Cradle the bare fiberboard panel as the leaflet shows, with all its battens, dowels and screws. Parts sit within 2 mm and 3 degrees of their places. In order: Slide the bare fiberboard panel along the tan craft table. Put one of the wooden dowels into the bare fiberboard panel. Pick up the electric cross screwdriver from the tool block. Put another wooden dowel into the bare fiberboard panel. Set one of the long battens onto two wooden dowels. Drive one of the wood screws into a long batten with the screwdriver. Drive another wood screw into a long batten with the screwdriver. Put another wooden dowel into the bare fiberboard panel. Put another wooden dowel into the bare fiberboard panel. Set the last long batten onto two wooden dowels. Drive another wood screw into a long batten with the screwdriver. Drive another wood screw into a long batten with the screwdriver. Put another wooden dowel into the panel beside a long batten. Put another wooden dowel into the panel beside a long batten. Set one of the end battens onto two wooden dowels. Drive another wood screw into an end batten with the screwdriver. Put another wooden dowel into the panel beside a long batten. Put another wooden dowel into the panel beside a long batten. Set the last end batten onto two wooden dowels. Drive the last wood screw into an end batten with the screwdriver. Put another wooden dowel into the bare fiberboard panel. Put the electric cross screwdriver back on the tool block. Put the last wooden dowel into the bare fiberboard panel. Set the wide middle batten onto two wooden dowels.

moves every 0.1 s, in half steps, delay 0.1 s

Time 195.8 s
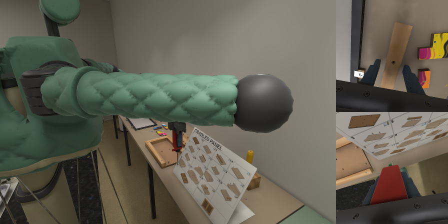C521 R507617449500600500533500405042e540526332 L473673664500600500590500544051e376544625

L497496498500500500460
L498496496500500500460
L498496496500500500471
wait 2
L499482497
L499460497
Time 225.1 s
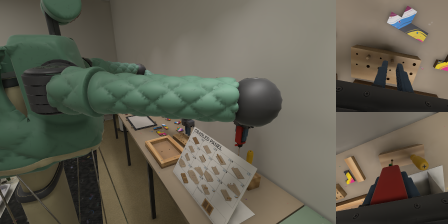C521 R594620461500600500533500405042e544530349 L532661553500600500545500411020e436544610

R495506497500498500500 L499510497
R495518497 L499524497
R496524495 L498532496
R498518496 L498526496500502500480
R498514496 L497514498
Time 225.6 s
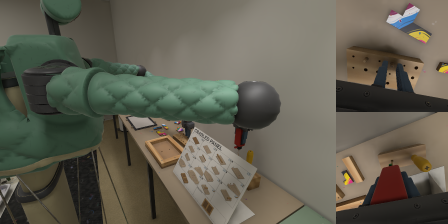C521 R593624461499600500533500406042e544532349 L532667553500600500545500411020e437547609

R497510498 L498502499
R497504498
hold
hold
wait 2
L499474497
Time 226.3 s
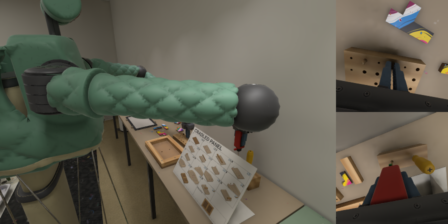C521 R593627461499600500533500406042e544533349 L532668553500600500544500410006e438548609

L495452497
L477444487
L453456473
L432476458e483496510
Re504506519 L416490450e481500511
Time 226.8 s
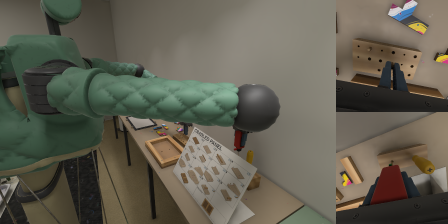C521 R593627461499600500533500406042e544533349 L527658550500600500544500410006e433544612

R499496497 L408502443e483508508
L407502437e488510504
L411506435e492516502
L416506431e499520497
L417508427e503524495
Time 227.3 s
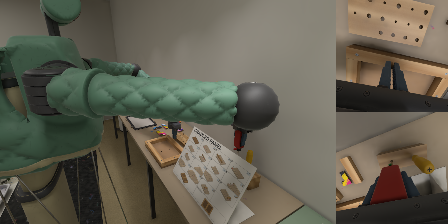C521 R593627461499600500533500406042e544533350 L505659535500600500544500410006e426545615

L418508428e510522492
L422508430
L427510433
L445520449
L469526471
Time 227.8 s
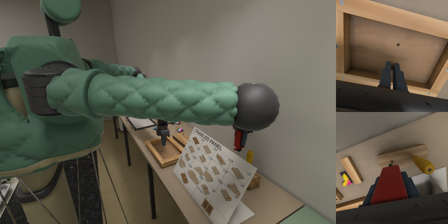C521 R593627461499600500533500406042e544533350 L485662518500600500544500410006e426551614

L486520485
hold
hold
hold
L498510499
L498520499e516508491
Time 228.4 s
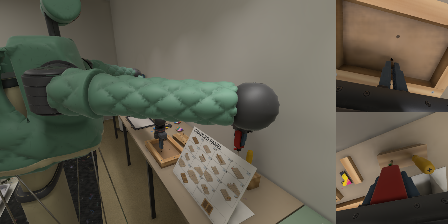C521 R593627461499600500533500406042e544533350 L483666515500600500544500410006e427554613

L498520499
L499508497
L499506497
L499504497
hold
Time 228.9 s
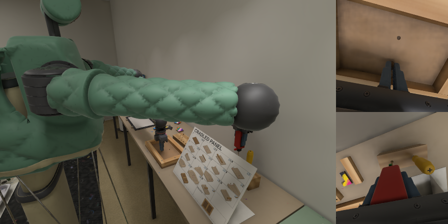C521 R593627461499600500533500406042e544533350 L483670515500600500544500410006e428556612

L497498498
hold
hold
L498504499
L498510499
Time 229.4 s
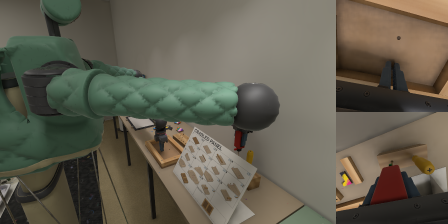C521 R593627461499600500533500406042e544533350 L483670515500600500544500410006e428556612

L498512499
L498514499
hold
hold
L498502499
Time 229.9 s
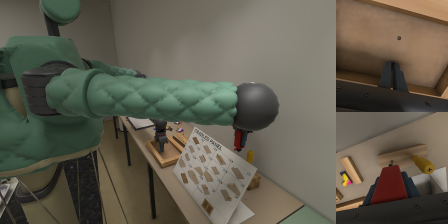C521 R593627461499600500533500406042e544533350 L483672515500600500544500410007e428557612

L498496499500500500514
hold
L498494496
hold
hold
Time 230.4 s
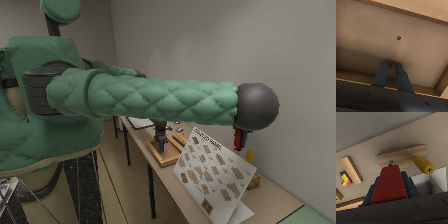C521 R593627461499600500533500406042e544533350 L483672515500600500544500410021e428557612

L498496499
L498492499
L498474499
L502456501e501478506
L518452520e499466509
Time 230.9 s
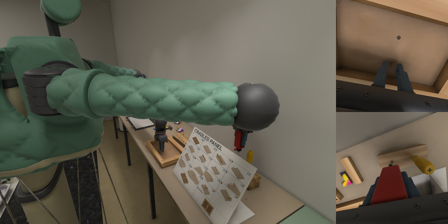C521 R593627461499600500533500406042e544533350 L483669515500600500544500410021e428556612

L536464544e496466509
L554476566e492472509
L564484577e493476507
L570486582e496476507
L569488583e503480502
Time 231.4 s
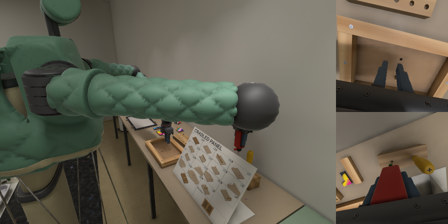C521 R593627461499600500533500406042e544533350 L495662530500600500544500410021e424548615

L569486580e507484500
L567486579e511486498
L570486582
L570488582
L569488580
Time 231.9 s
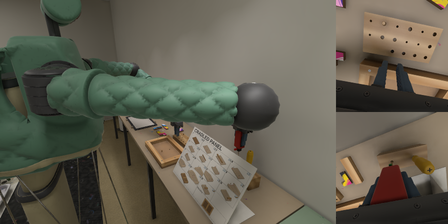C521 R593627461499600500533500406042e544533349 L513660551500600500544500410021e423543617

L562490576e527498489
L543504554
L528514531
L509514511
hold
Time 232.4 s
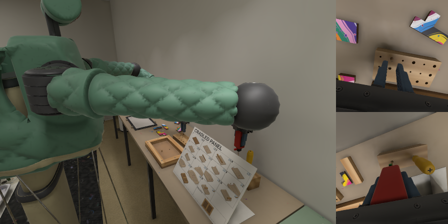C521 R593627461499600500533500406042e544533349 L525661566500600500544500410021e426543616

hold
hold
R498518499 L499510497
R499542497 L499524497
R499556497 L499532497
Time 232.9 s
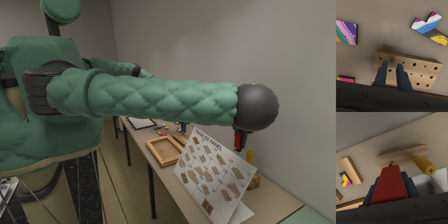C521 R593630461499600500533500406042e544533350 L525663566500600500544500410021e426543615

R499552497 L499526497500498500480
R497538498e502528526 L498516496
R498522496e501520520
R498504496e503514521
hold
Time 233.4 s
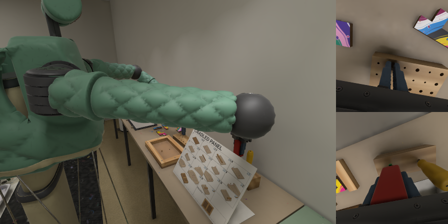C521 R593641461499600500533500406042e544540352 L525668566500600500545500411007e427547614

hold
hold
hold
L498496499
hold
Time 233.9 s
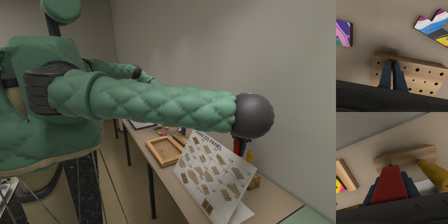C521 R593641461499600500533500406042e544540352 L525668566500600500545500411006e427547614

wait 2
R498498499500500500524 L499472497e512492496
L494452494e507480500
L480444479
R498492496 L458458462
R498474496 L437478440
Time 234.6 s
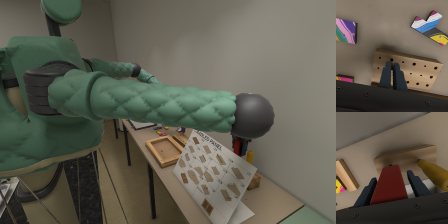C521 R593641461499600500533500406066e544540352 L524661565500600500545500411006e425543616

R498450496 L425494425
R499428497e504474505 L418504418e498512499
R499416497e504466505 L416504417e501510498
R498404499e502462504 L419504413e508512496
R492406497e502466501 L430506411
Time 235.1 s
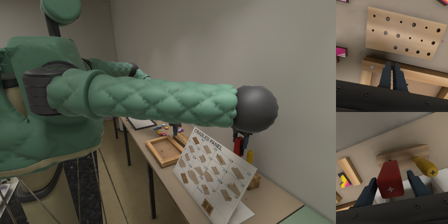C521 R593628461500600500533500406066e544533350 L506659547500600500545500411006e420543618

R466428489e497472486 L455510402
R436454481e495480475 L477514398
R412480477e492492468 L496520420
R399492485e494500477 L500528450
R393502505e499510494 L500522478
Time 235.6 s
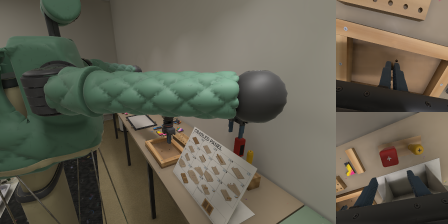C521 R582613458500600500533500406066e543525342 L496663524500600500545500411006e429549613

R395500530e505508521
R405502551e512512542
R418502560e514510558
R435502553e513512555
R456502536e510510543
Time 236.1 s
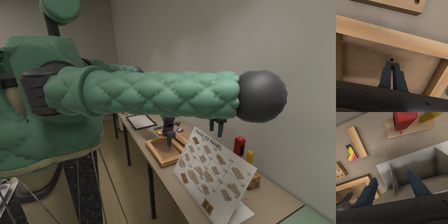C521 R558614466500600500533500406066e544525345 L496666522500600500545500411006e431551612

R476500518
hold
hold
hold
R497496498
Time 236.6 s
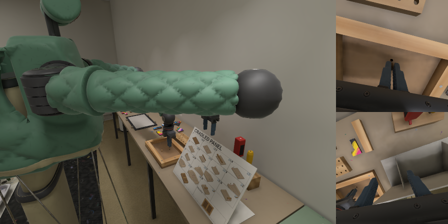C521 R552614471499600500533500406066e545525349 L497666521500600500545500411006e432551612

hold
L497498501
R498496499
L498498499
R497498498
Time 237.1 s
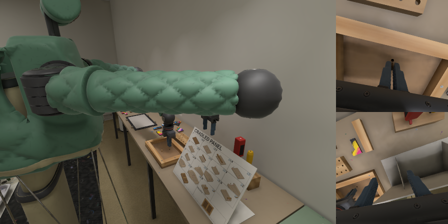C521 R552614471499600500533500406066e545525349 L496666522500600500545500411006e431551612

hold
hold
L498510499
L498520499
L499520497
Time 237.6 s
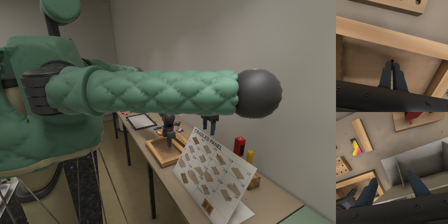C521 R552614471499600500533500406066e545525349 L496668522500600500545500411006e431551612

L499510497
L499504497
L497502498
hold
L497500498
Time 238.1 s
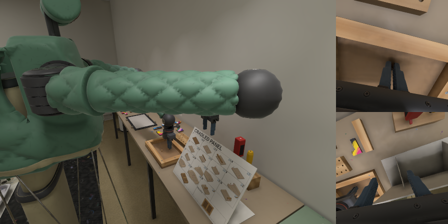C521 R552614471499600500533500406066e545525349 L497671522500600500545500411006e432553611

hold
hold
L498504499
L498510499
L498512499
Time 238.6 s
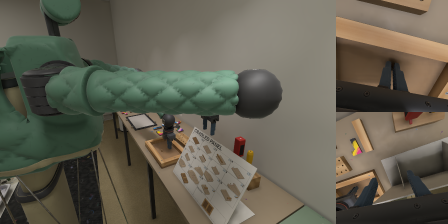C521 R552614471499600500533500406066e545525350 L497671522500600500545500411006e432554611

L498514499
hold
hold
L498504499
L498498499500500500514
L498496499
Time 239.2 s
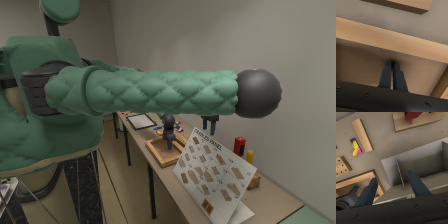C521 R552614471499600500533500406066e545525350 L497672522500600500545500411006e432555611

hold
hold
hold
hold
L498492499
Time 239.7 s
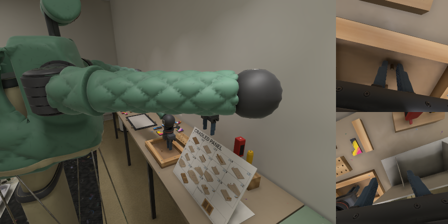C521 R552614472499600500533500406066e545525349 L497672522500600500545500411021e432555611

L498472499
L502452497501500498539
L523444491e523472494
L548448486502502501500e546474483
L576450481e558482474
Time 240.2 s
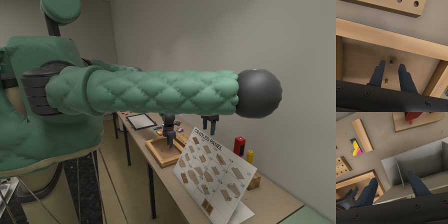C521 R552614472499600500533500406066e545525349 L498665522501600500545500411042e431551612

L589454478e566486467
L598456477e568486464
L601458476e572488457
R497496498 L599470475e569498455
L602482475e574504448
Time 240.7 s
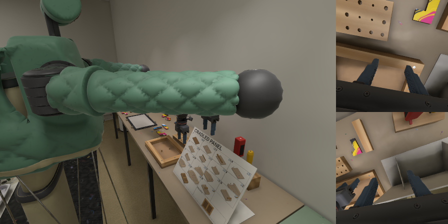C521 R552614471499600500533500406066e545525350 L521654517500600500544500410060e446546605

L603496476500502500500e576512441
L602508477e574520437
L601522476e573528431
L599532475e572536426
L597536479e565540426
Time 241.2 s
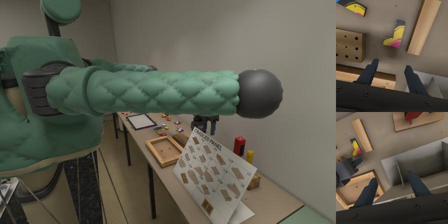C521 R552614471499600500533500406066e545525349 L547654512499600500543500410060e463547591

L591536480499502497500e562542423
L573532484
L549522488
R497496501500502500500 L523510494
R497496501
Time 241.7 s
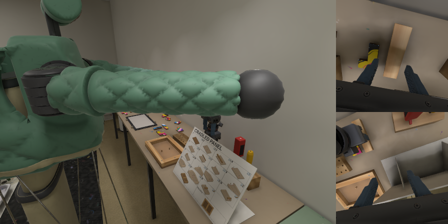C521 R552614471499600500533500406066e545525349 L569663507499600500542500409060e476554577

L499498502501500498500
hold
L497500501
L494518498
L491536496
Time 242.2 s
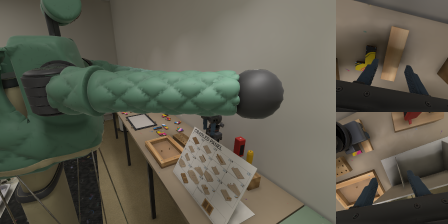C521 R552614471499600500533500405066e545525349 L570664507500600500542500409060e476555576

L491544496
L495538497
L497522498e509520480
hold
hold
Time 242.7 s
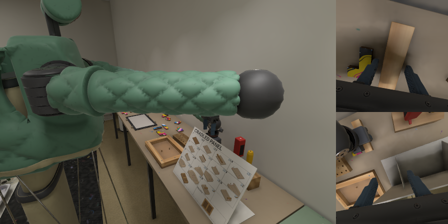C521 R552614471499600500533500405066e545525349 L569673506500600500542500409060e477560574

hold
L497496501500500500460
L497498501500500500460
L497498501500500500460
L497498501500500500460
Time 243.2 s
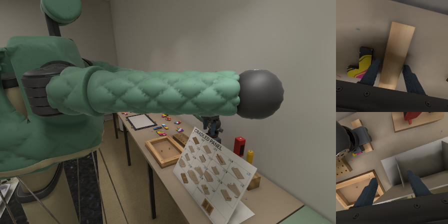C521 R552614471499600500533500405066e545525349 L569673507500600500542500409041e477560574

L497496501500500500490
L498496499500500500490
L498492499500500500490
L498474499
L496452502
L481440511
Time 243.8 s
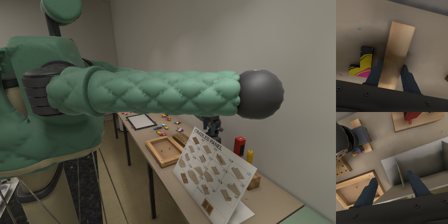C521 R552614471499600500533500405066e545525349 L569670507500600500542500409039e477559574

L459442521e480472533
L432460536e466474547
L412480544
L400492551
L401492546
